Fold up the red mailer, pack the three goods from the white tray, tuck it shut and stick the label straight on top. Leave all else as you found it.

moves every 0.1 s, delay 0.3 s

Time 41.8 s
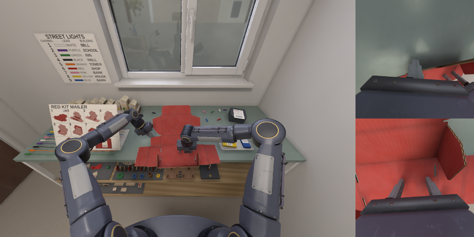C540 R512666363500598521600500504059e577578320 L455662388544590501590456504000e398599315 E500540

L516489477509495506500e498469482
L521489481510496509500e509464488
L524490486511496511500e519463495
L528494492512496510500e525467501
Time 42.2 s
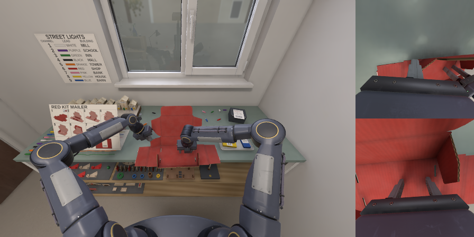C540 R512667363500598521600500504059e577578320 L457659377543590508590457504000e391591306 E500540

L531498495513496508500e529472505
L530504501510497504500e526487512
L529509506507498501500e523499518
L524513511
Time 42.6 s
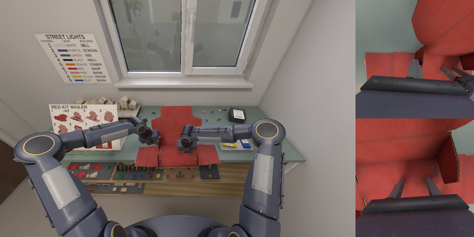C540 R512667363500598521600500504059e577578320 L468655370527592528596471504000e398576303 E500540

L518513514
L510511512
L506509509
L502505505
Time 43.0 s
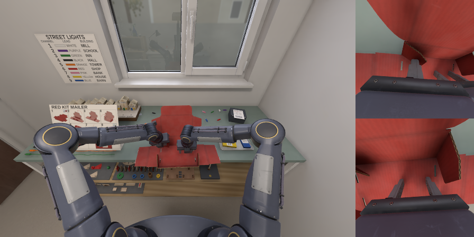C540 R512667363500598521600500504059e577578320 L479658371522590538597474504000e408574310 E500540

hold
L500500500
hold
L500498497499500501540
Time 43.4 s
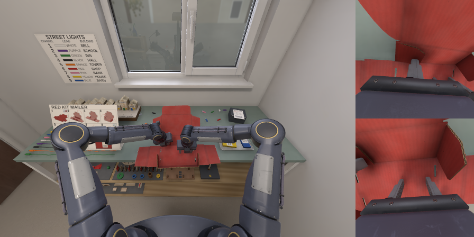C540 R512667363499598521600500504059e577578320 L483662376522590538597474504000e411577314 E500540

L499489483493502504500
L497479470487503507500
L495471473484503508500e502491495
L492468483483503508500e505496500
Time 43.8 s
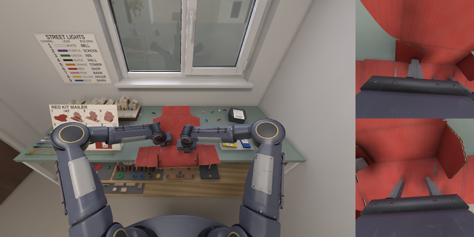C540 R512667363499598521600500504059e577578320 L483662376522590538597475504000e411577314 E500540

L488469494482503508500e510501506
L485473503482502507500
L482481512481501507500
L480492516482501506500
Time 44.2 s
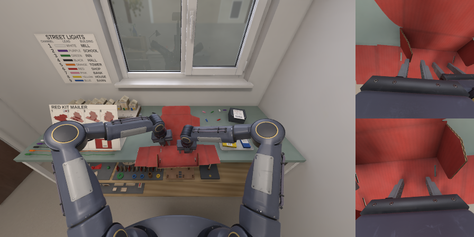C540 R512667363499598521600500504059e577578320 L480651366513598517599486504036e412573312 E500540

L484512513486501505500
L489528508492500503500
L495529503497500502500
L498520501
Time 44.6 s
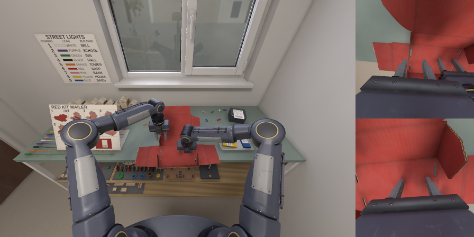C540 R512667363499598521600500504059e577578320 L473643370503599490600497504040e419577318 E500540

L500510500500500500500
hold
hold
R502495496503501500481 L500500499500500500460
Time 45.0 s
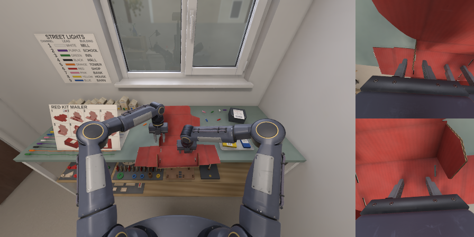C540 R512667363499598521600500504059e577578320 L470653372500598483600500504040e421583323 E500540

R504479492507502500500e506482486
R506465490510503500500e509474479
R509463490511503500500e509472475 Le499503501
R514466490511501500500e511472471 L500499499
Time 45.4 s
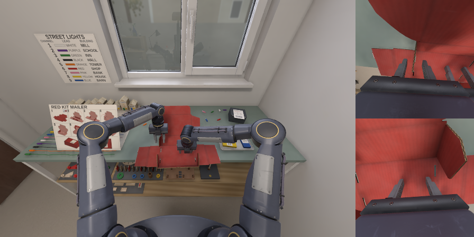C540 R512667362499598521600500503059e577577319 L470654373500598483600500504040e421584323 E500540

R517469490511500500500e514474468
R519477492512500500500
R520485493513500500500 L500500499501500500500
R518495495514500500500 L501500498506501500500
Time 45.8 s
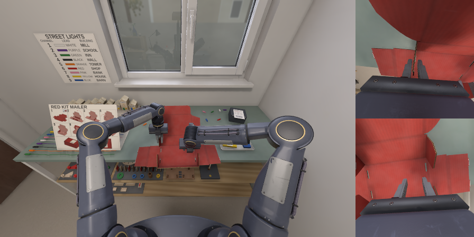C540 R516651358501593537600500500040e581565307 L470654372500598482600500504007e421584322 E500540

R514504497513500500500 L501501497512502500500
R509517497508500500500 L501501496514502501500
R505528498504500500500 L500502497514502501500
R502534499 L500502497514502500500
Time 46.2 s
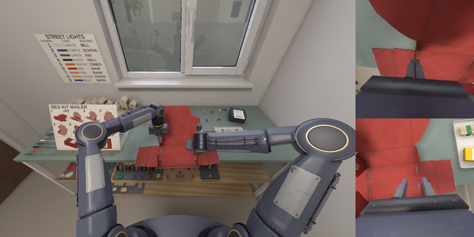C540 R524645355501584554600500500040e585556295 L470654372500599486600500504002e420583322 E500540

R500535499 L500502496514501500500e489489487
R500528500 L500503494515501500500e491489488
R500517503 L500503494515501500500e494487487
R501507507 L500503493514500500500e497487488
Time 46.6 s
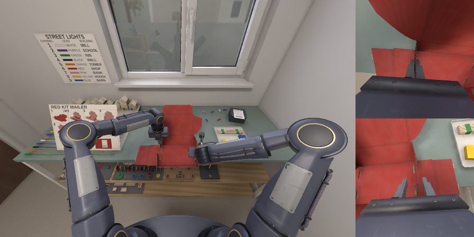C540 R527653355500579561600500500040e586561300 L471655371500600504600500501002e415576316 E500540

R501503510 L500503493514500501500e499489490
R500504514 L500505494513500501500
R500505515 L500505494513500500500
R500507513 L499505494512500500500
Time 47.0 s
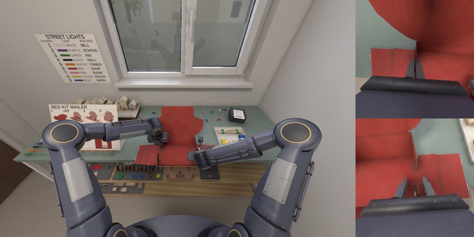C540 R527663357500579561600500500040e585567307 L471657369500596529600500500002e412570310 E500540

R501507511 L499506494511500500500
R500507508 L500504496507500500500
R500507505
R500506502
